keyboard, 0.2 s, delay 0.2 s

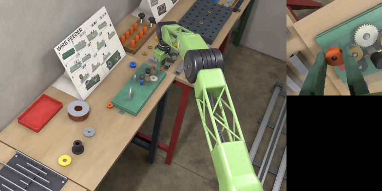R 211 1289 1434, 0 100 0, -64 0 -77, 28. Base. Camera 1352, 7 72 69, 100 -9 0

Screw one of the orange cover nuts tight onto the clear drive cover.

> e6 z15
